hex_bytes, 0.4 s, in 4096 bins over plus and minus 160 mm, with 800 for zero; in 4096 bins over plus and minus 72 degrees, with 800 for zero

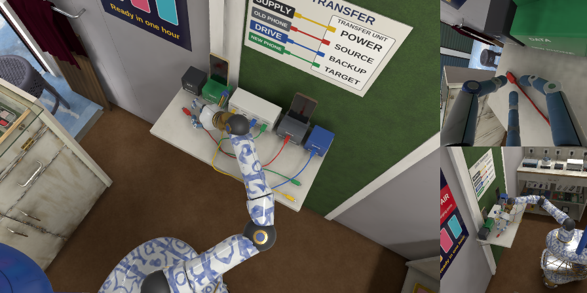R -75 1044 610, -53 63 57, 43 78 -46, 26, tips 0 -21 146, 18 10 146, -19 11 146. Base. Camera 1089, 1 91 41, 100 -1 0

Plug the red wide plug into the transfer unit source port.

7D47DB8528007FA7FBD048007F3801800800800800800800800800800
